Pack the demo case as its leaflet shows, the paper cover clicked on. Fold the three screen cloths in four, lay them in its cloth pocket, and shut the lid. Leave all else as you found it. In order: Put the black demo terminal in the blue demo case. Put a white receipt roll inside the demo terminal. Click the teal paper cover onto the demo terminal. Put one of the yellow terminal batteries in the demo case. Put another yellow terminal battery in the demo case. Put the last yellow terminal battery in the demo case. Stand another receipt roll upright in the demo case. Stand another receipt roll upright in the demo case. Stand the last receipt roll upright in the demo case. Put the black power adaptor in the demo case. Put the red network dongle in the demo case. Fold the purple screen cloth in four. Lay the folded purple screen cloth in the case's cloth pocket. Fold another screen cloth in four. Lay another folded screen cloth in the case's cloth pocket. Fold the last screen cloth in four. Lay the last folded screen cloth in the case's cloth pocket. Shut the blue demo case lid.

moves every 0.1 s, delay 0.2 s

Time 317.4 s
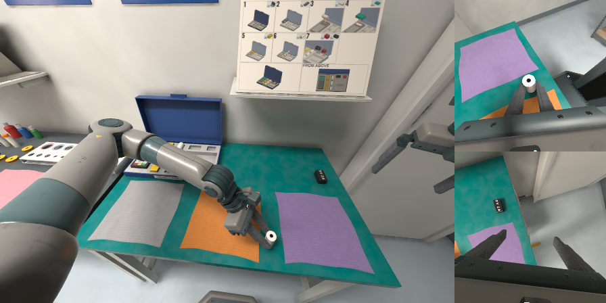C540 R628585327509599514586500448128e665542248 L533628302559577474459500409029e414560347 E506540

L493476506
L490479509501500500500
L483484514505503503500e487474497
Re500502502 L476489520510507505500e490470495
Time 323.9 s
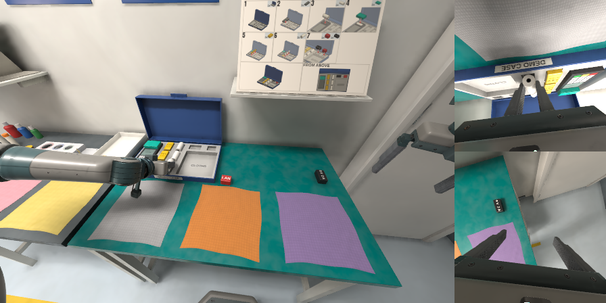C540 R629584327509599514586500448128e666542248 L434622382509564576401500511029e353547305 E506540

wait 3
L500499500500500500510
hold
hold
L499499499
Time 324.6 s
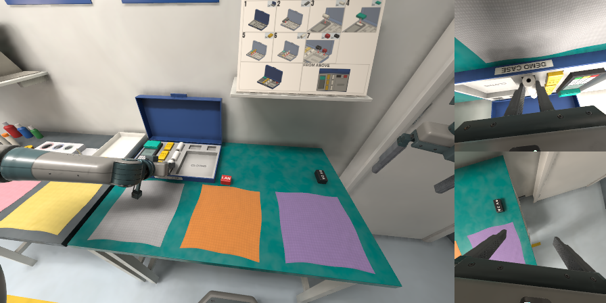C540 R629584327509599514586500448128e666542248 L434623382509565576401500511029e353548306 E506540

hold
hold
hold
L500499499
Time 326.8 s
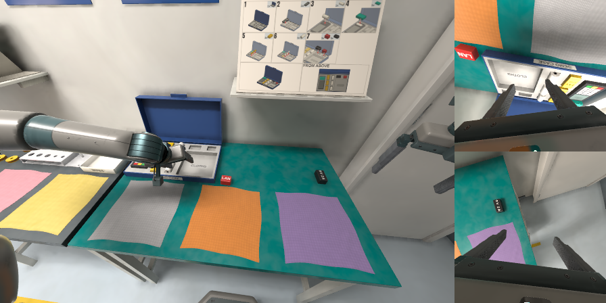C540 R629585327509599514586500448128e666542248 L454614373506582557404521480082e368536322 E506540

L532499493487488490500
L531499493488488490500
L531499493488488490500e524496516
L532499493488488490500
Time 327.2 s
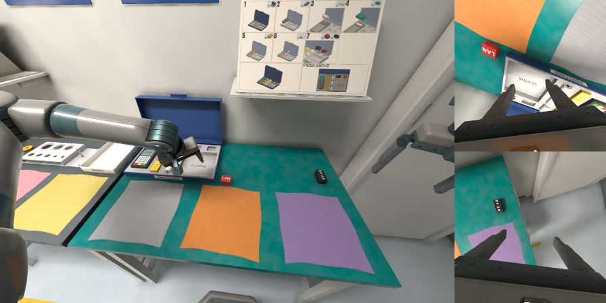C540 R629585327509599514586500448128e665542248 L465614371508589544412527461082e378535329 E506540

L532499493487488490500
L532499493487488490500
L532499493488488490500
L532499493488488490500
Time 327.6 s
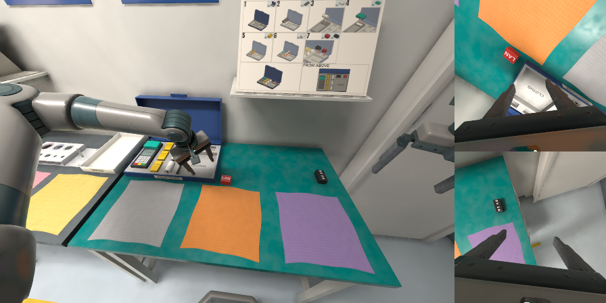C540 R629584326509599514586500448128e665542248 L477614369513594531423529444082e385534334 E506540

L533499494488488490500
L535499494488488490500
L538499494488487490500
L541499495488488490500e526508513
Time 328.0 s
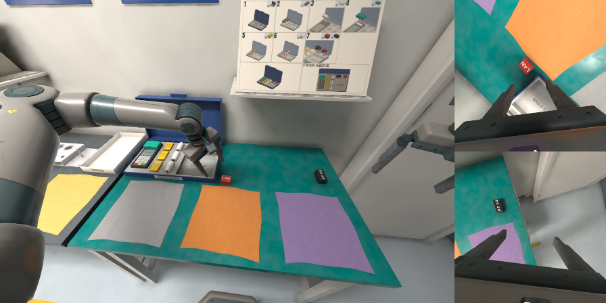C540 R629584326509599514586500448128e665542248 L490614367521596519436528428082e393537339 E506540

L543500495489489491500e528506513
L545500497490491492500
L548500497491491493500
L550501498492492493500
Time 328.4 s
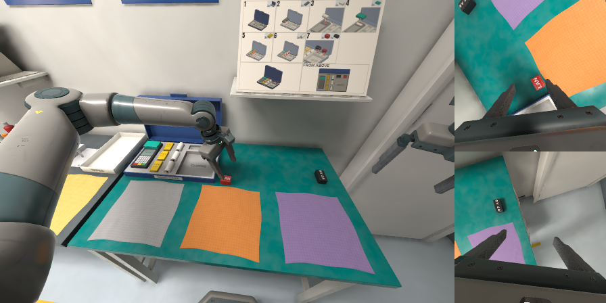C540 R629584326509599514586500448128e665542248 L505614365529595509450523416082e403539343 E506540

L553501498492492493500
L554501498492492493500
L555502498492491493500e542513510
L556501499493491493500e542510508
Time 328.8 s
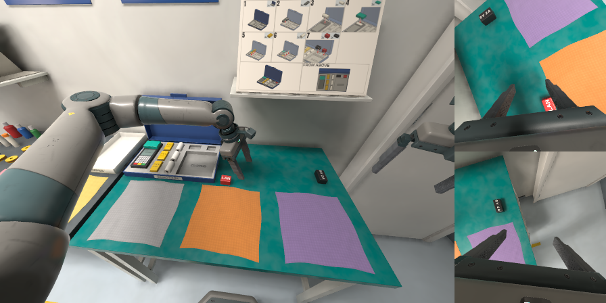C540 R629584326509599514586500448128e665542248 L525614365536593501461516409082e417544348 E506540

L556501499493492493500
L556501499492492493500
L556501499492492493500
L555501499492491493500e543515502
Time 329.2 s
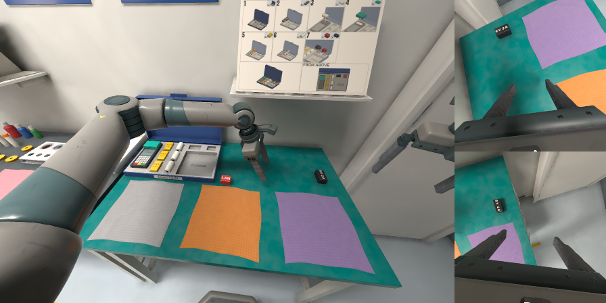C540 R628584326509599514586500448128e665542248 L545615364544590496472509404082e432548351 E506540

L555501499493491493500
L554501500493492493500
L551502501495495495500
L549502503498497497500
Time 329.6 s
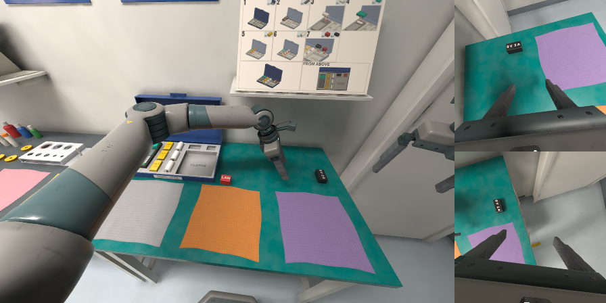C540 R628583326509599514586500448128e665542248 L566615364551586492483501402082e448553351 E506540

L547503504e551506491
L546503504e550504488
L544503505e551503486
L544503505
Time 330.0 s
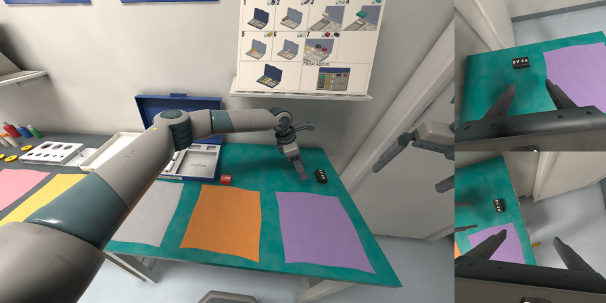C540 R628584326509599514586500448128e665542248 L584618366553584491485499401082e466557348 E506540

L544503505
L542502505
L528502503
L513500501
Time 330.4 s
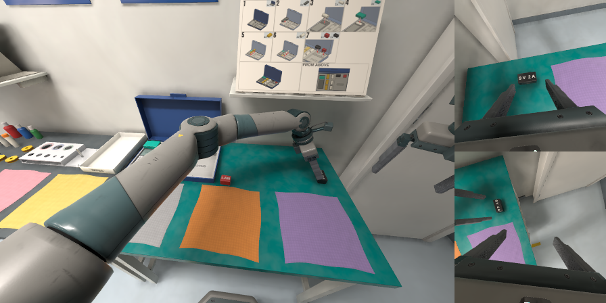C540 R628584326509599514586500448128e665542248 L600619368553584491485498401082e485559341 E506540

hold
hold
hold
hold
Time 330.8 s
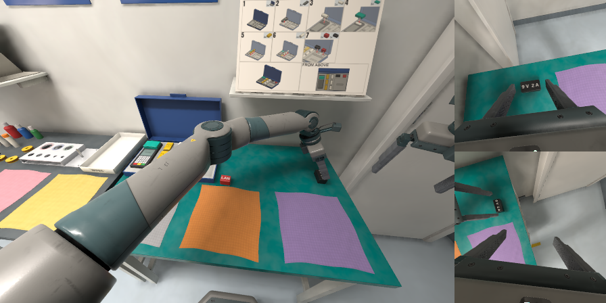C540 R628584326509599514586500448128e665542248 L604619368553584491485499401082e490559339 E506540

hold
L498499499
L497498499
hold
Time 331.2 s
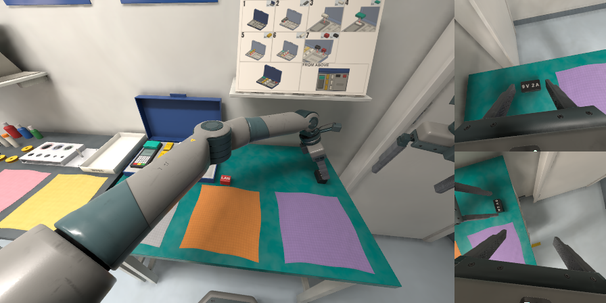C540 R628584326509599514586500448128e665542248 L603619368553584492485500401082e489559339 E506540

hold
hold
L499499498
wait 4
L502506499
L505514499
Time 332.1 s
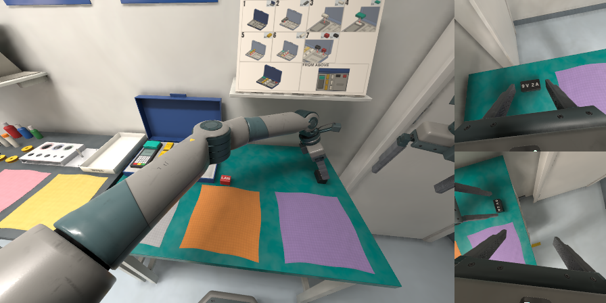C540 R628584326509599514586500448128e665542248 L603619368553584492485500401082e489559339 E506540

L507519498500500499500
L507519499
L504515499
L501510498
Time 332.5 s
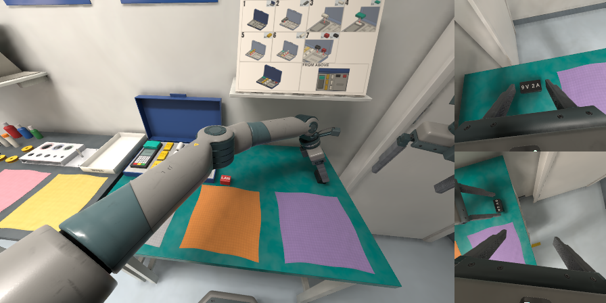C540 R628584326509599514586500448128e665542248 L606626368554584492485499401082e492563337 E506540

L499506499
L499505499
hold
hold
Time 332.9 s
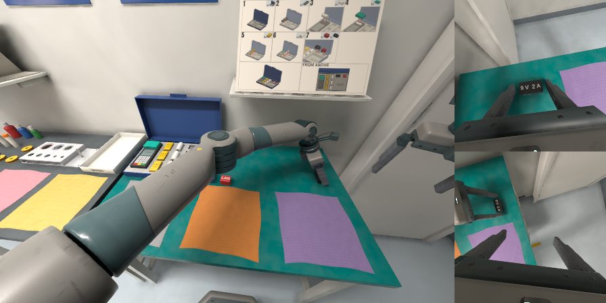C540 R628584326509599514586500448128e665542248 L606629368554584492485500401082e494566336 E506540

hold
L498499498500500500460
L498499498500500500460
L498499499501500500460
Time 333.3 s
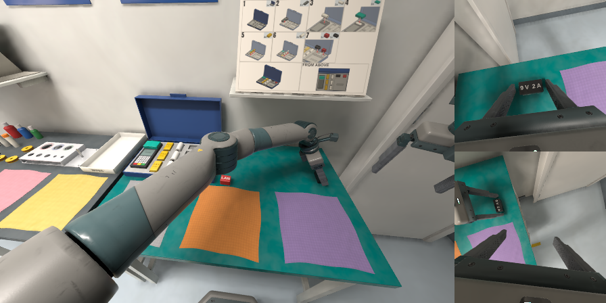C540 R628584326509599514586500448128e665542248 L606630368554584492485500401062e494566335 E506540

L499499499500500500490
L499499499500500500490
L499499499500500500490
hold
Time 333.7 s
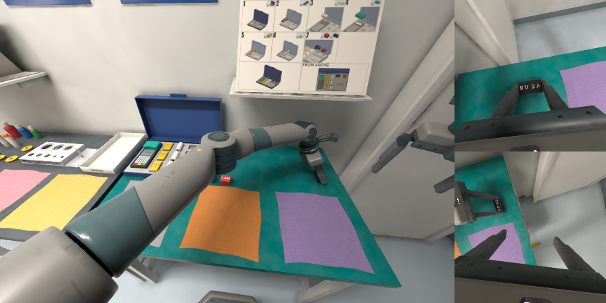C540 R628584326509599514586500448128e665542248 L606630368554584492485500401061e494566335 E506540

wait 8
L494492499
L490485498e489490507
L487479498e487485510
L486478498
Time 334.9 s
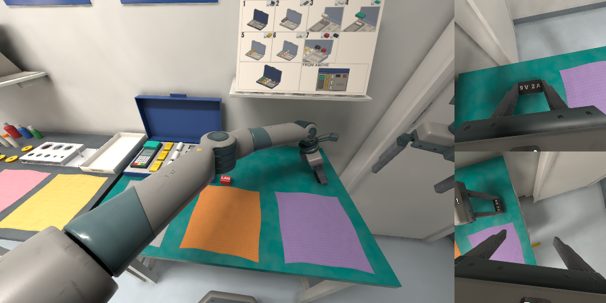C540 R628584326509599514586500448128e665542248 L605628368554584492486500401061e491564337 E506540

L485480497
L482482497
L473485497
L464488496
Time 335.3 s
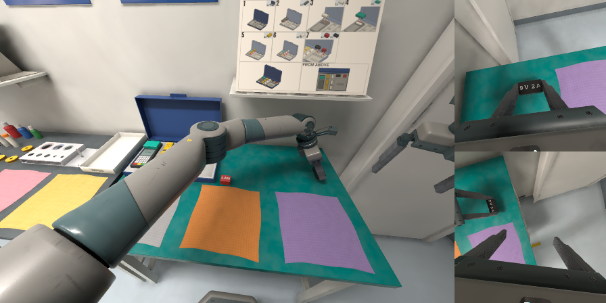C540 R628584326509599514586500448128e665542248 L600621368554584492485500401061e484559341 E506540

L456491496
L452493495e452494515
L450495495
L450495495
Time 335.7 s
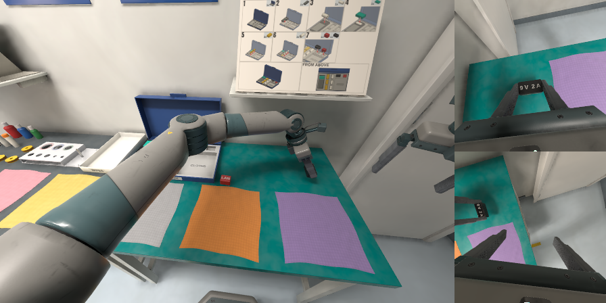C540 R628584326509599514586500448128e665542248 L586618367554584493486501401061e467557347 E506540

L451495497
L453495499499499500500
L454496501499493500500e455494503
Re500497500 L455497503500487500500e456488502
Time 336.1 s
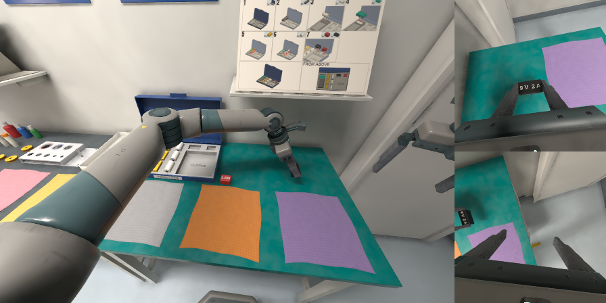C540 R628584326509599514586500448128e665542248 L569616366554584493486500401061e449555350 E506540

L456496506500483500500
L457497507500481500500
L458496509499480500500
L458498508499480501500
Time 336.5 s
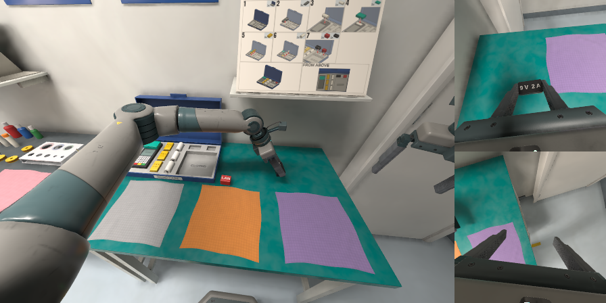C540 R628584326509599514586500448128e665542247 L553615368555583503506500400061e432551351 E506540

L458498509500481501500e468491495
L458497509500481500500e469491494
L458497508500481500500e468493493
L458497508500481500500e469494492
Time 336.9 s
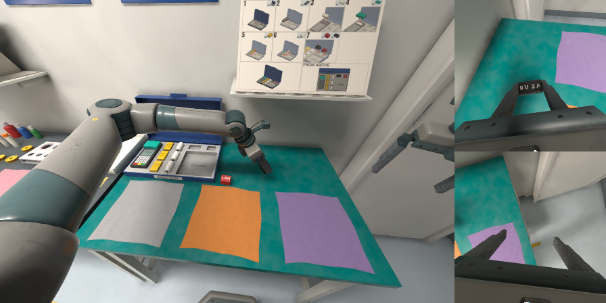C540 R628584326509599514586500448128e665542247 L538615372552584517530500405061e419547349 E506540

L457497509500480500500
L457497509500480500500
L457497509500480500500
L457497509500481500500
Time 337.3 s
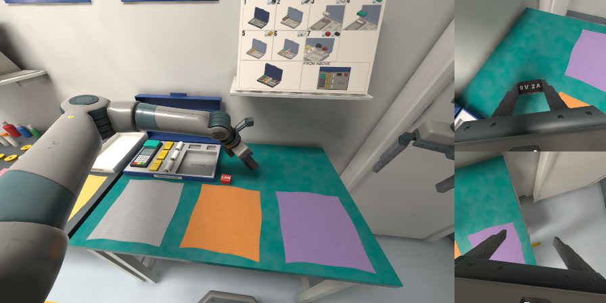C540 R628583326509599514586500448128e665541248 L523613375547584529553500415061e407545345 E506540

L458498510500481500500
L458498511500481501500e480499492
Re500498502 L459498513500480501500e481497492
L459498515500480500500e483497492
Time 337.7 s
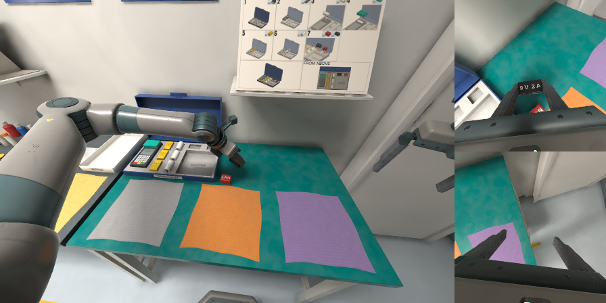C540 R629583326509599514586500448128e665541248 L508613379538584539572500430061e398545342 E506540

L461499516500483500500
L461498519500485500500
L462498521500487500500
L463499522500487500500
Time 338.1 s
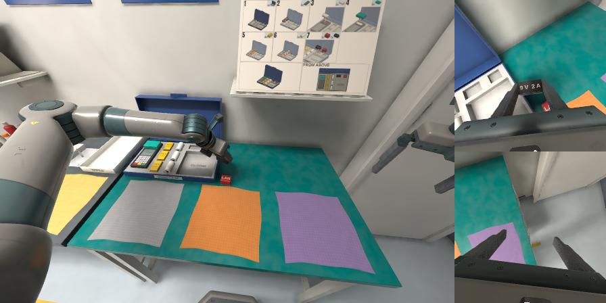C540 R629584326509599514586500448128e665542248 L493613385528584547586500448061e391545339 E506540

L464499523500487500500
L465499525500487500500e490499494
L466499526500488500500
L466499527500488500500
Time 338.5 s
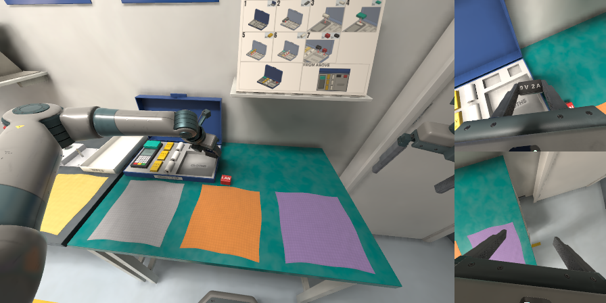C540 R629584326509599514586500448128e665542248 L481613394521584550593499463061e386546336 E506540

L466499527501487500500
L465499527501487500500
L467500525501487501500
L470501523500488501500e500499500
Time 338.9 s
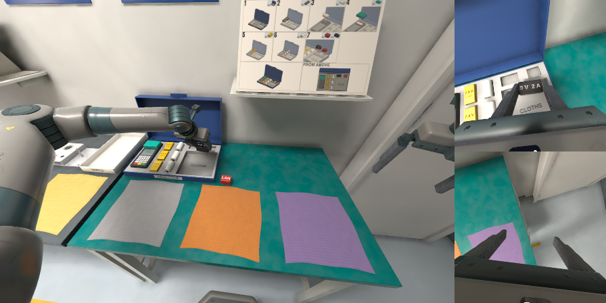C540 R629584326509599514586500448128e665542248 L468613404512584553598499478061e383546334 E506540

L477503520500492500500
L484506517
L489508514
L492510512
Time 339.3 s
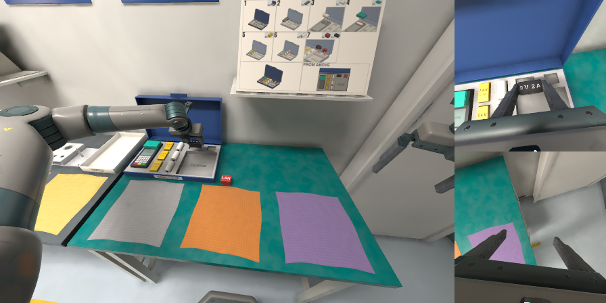C540 R629584326509599514586500448128e665542248 L460615412506584554599500489061e382547333 E506540

L493510511
L494510510
L496506507
hold
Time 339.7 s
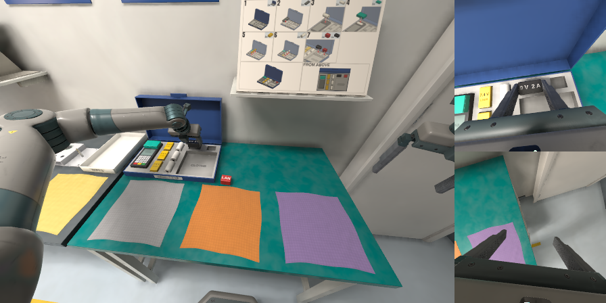C540 R629584326509599514586500448128e665542247 L457619417506584554599500489061e382549334 E506540

hold
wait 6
L500501499
L500503500
L500504500
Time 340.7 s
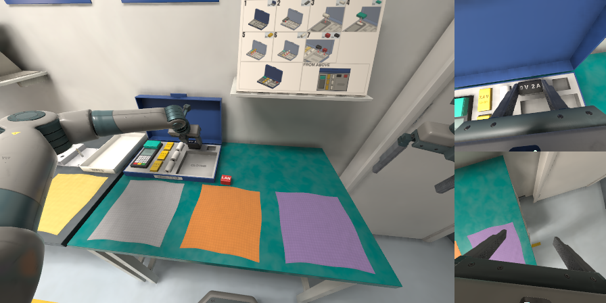C540 R629584326509599514586500448128e665542247 L457620418506584554599500489061e383550334 E506540

L500504500
L499503499
L499503499
L499503499
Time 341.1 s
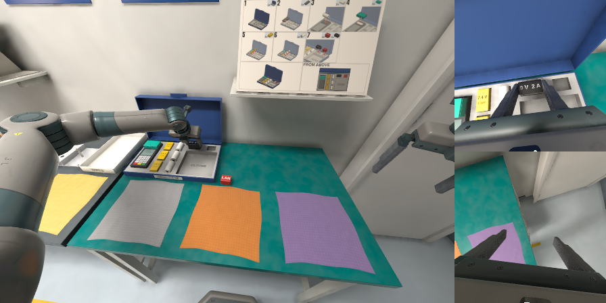C540 R629584326509599514586500448128e665542247 L457621418506584554599500489061e383551334 E506540

L499504499
L500504499
L500503499
hold
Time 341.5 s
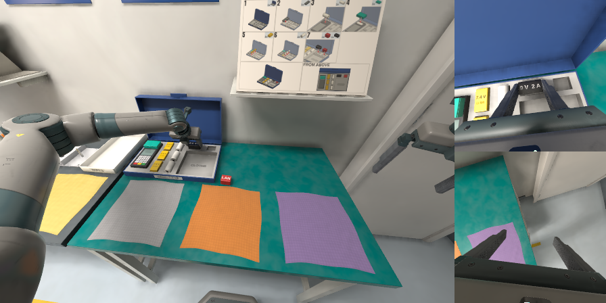C540 R629584326509599514586500448128e665542247 L457623418506584554599500489061e383552334 E506540

L499500499
hold
hold
hold
L499499499500500500510
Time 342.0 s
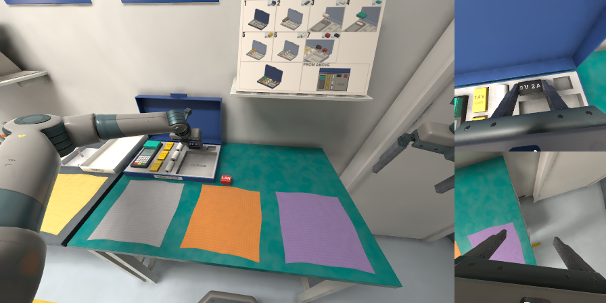C540 R629584326509599514586500448128e665542247 L457624418506584554599500489061e383552334 E506540

L499499499500500500507
hold
hold
hold
hold
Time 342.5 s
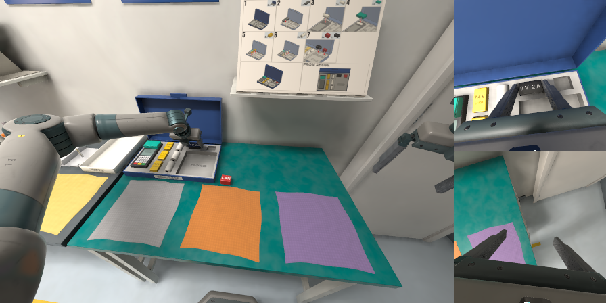C540 R629584326509599514586500448128e665542248 L457624418506584554599500489068e383552334 E506540

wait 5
L499492497
L499485494
L499480493e497488498
L499480492
L501481491
L503484488500500500492
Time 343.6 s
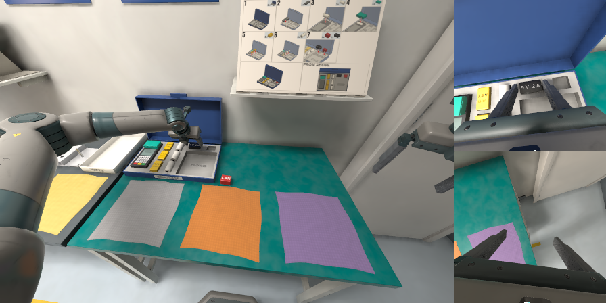C540 R629584326509599514586500448128e666542247 L457620416506584554599500489068e382549333 E506540

L511488479497500501500
L520492470494501501500
L528496462491502501500
L532499459491502501500e519492511
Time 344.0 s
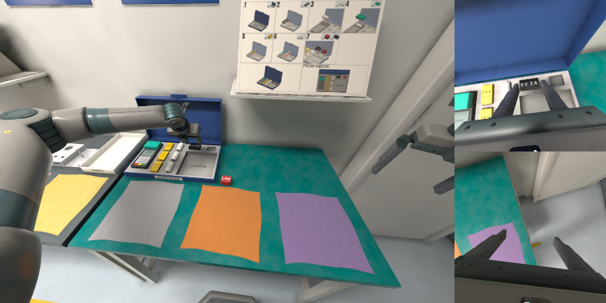C540 R629585326509599514586500448128e666542247 L459615411506585553599500489060e383547334 E506540

L533499458490502502500e521491512
L533499457490502502500e525490513
L532499457490502502500
L531500457491502501500
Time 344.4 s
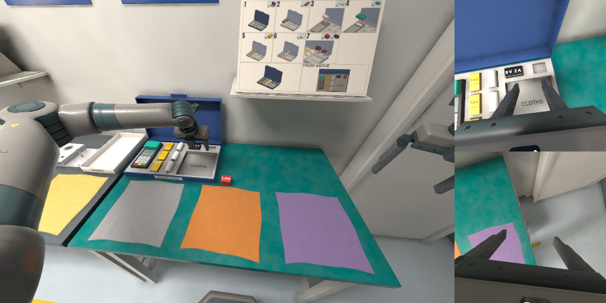C540 R629584326509599514586500448128e665542247 L471614397505590543599500486060e389543337 E506540

L530500460491502501500
L529501462491502501500
L528503465492501501500
L527505468494501501500
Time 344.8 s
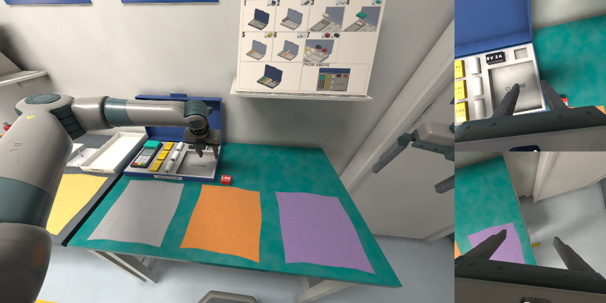C540 R629584326509599514586500448128e665542248 L482614382505595532599501484060e398541342 E506540

L524507472495501501500
L522508474496501500500e523501508
L521509475496501500500
L520508477496501500500
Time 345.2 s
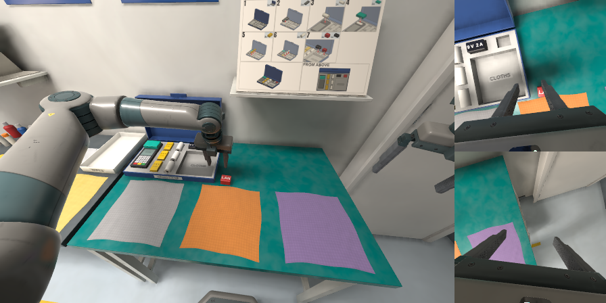C540 R629584326509599514586500448128e665542248 L492616371503597525598501483060e406542345 E506540

L514505484
hold
hold
hold
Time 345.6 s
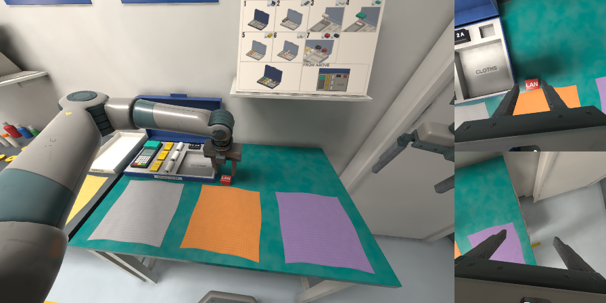C540 R628584326509599514586500448128e665542248 L499619364503598521598501482060e412542347 E506540

hold
hold
hold
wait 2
L499505499
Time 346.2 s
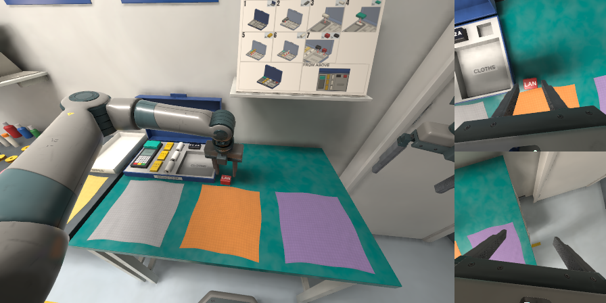C540 R628584326509599514586500448128e665542248 L499619363504598521598500482060e412542347 E506540

L499511500
L499516500
L499516500500501500500
L499516500
L499515500
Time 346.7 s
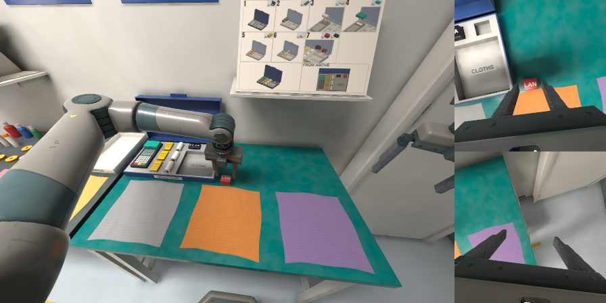C540 R628584326509599514586500448128e665542248 L499623364503598521598500482060e412546347 E506540

L499512500
L499509500
L499507499
L499505499
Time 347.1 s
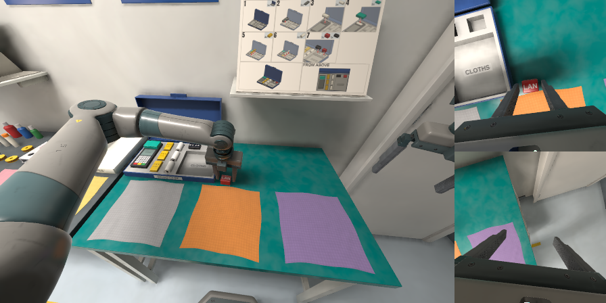C540 R628584326509599514586500448128e665542248 L499628364504598521598500481060e412549347 E506540

L499503499
hold
hold
L499499499500500500460
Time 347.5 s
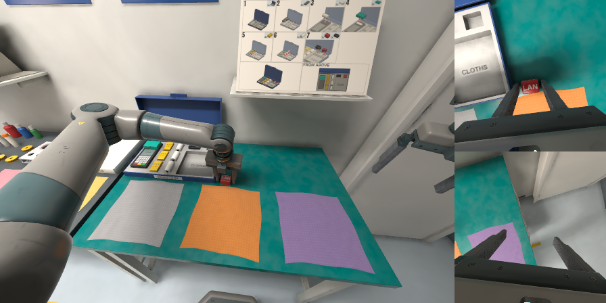C540 R628584326509599514586500448128e665542248 L499630364504598521598501481060e412550347 E506540

L499499499500500500460
L499499500500500499460
L499499500500500499490
L499499499500500500490
